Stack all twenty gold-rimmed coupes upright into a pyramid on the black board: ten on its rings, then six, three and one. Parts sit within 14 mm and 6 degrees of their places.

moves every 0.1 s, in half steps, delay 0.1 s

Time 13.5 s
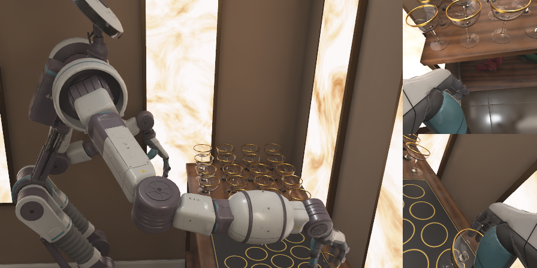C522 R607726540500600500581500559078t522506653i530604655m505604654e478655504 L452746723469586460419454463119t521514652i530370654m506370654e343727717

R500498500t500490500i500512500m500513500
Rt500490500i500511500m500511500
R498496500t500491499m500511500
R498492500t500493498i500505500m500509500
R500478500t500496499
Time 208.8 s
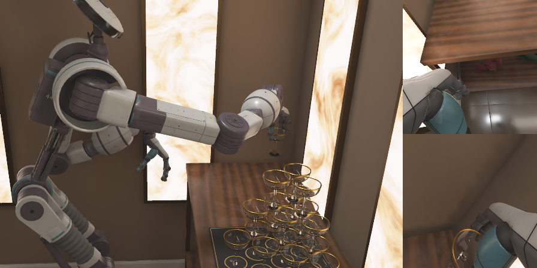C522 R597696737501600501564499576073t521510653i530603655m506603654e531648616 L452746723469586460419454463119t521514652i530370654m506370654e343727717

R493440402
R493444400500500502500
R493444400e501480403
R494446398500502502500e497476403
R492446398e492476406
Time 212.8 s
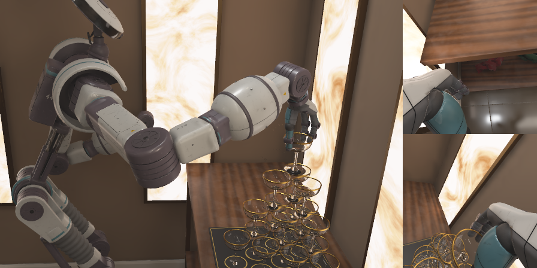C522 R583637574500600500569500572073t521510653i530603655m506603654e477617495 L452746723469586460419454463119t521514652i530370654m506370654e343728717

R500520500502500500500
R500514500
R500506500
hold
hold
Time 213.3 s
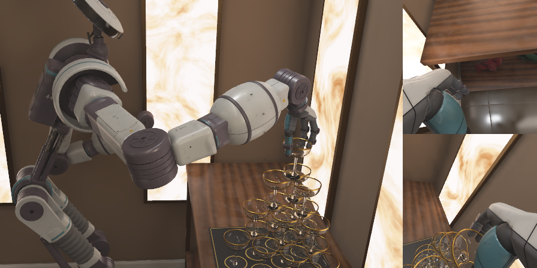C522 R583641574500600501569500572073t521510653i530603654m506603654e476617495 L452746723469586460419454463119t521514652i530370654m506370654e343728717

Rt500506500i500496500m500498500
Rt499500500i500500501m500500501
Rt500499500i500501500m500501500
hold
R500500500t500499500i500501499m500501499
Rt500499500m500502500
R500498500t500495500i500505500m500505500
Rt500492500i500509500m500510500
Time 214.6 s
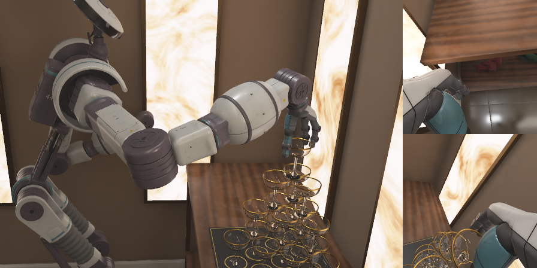C522 R583641574500600500569500572112t521491653i530624655m505623655e476617495 L452746723469586460419454463119t521514652i530370654m506370654e343728717

R500462500t501498500
R499442504e515492508
R497434510
R490442527
R482464546
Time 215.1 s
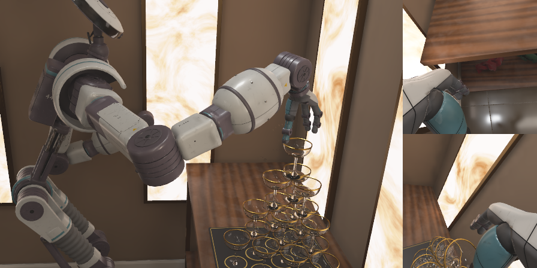C522 R582628575500600501569499572119t522488652i530627654m505628654e479616496 L452746723469586460419454463119t521514652i530370654m506370654e343727717

R475488569
R468506589
R465518596
R465518598500500500500
R464520600e531506522
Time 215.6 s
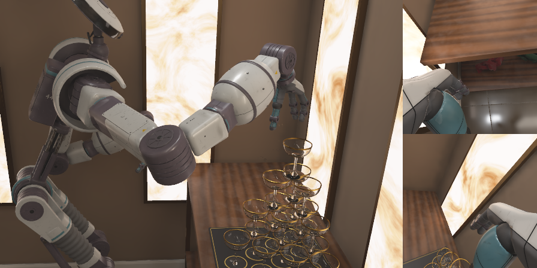C522 R575627596500600500569500572119t522488652i530627654m505628654e486618501 L452746723469586460419454463119t521514652i530370654m506370654e343727717

R462520600t499500500
R463518598
R465520594
R471516583
R475512569
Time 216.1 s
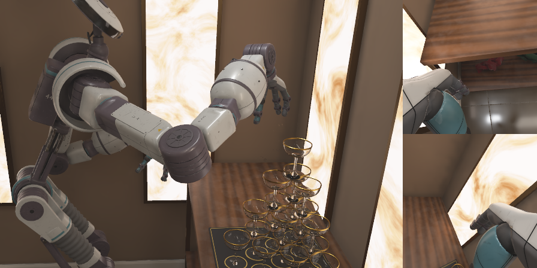C522 R565632622500600500569500572119t521488652i530627654m505628654e496620509 L452746723469586460419454463119t521514652i530370654m506370654e343727717

R481508550
R488506533
R494504515
R497502504
hold
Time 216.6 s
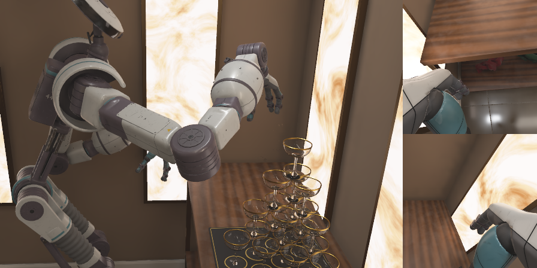C522 R562634632500600500569500572119t521488652i530627654m505628654e503622516 L452746723469586460419454463119t521514652i530370654m506370654e343727717

hold
hold
hold
hold
hold
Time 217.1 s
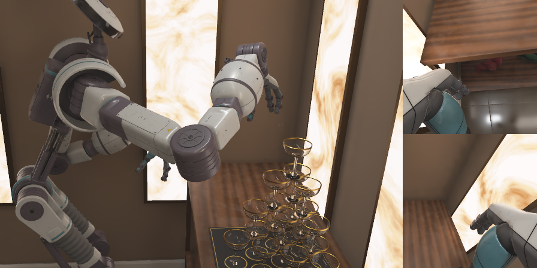C522 R562634632500600500569500572119t521488652i530627654m505628654e503622516 L452746723469586460419454463119t521514652i530370654m506370654e343727717

hold
hold
hold
hold
hold
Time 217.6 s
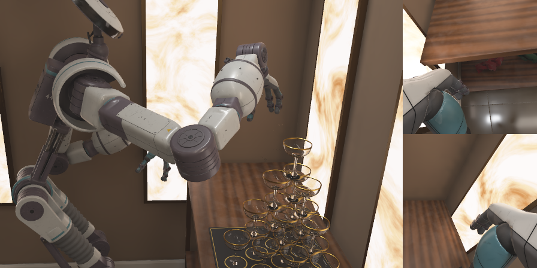C522 R562634632500600500569500572119t521488652i530627654m505628654e503622516 L452746723469586460419454463119t521514652i530370654m506370654e343727717

done
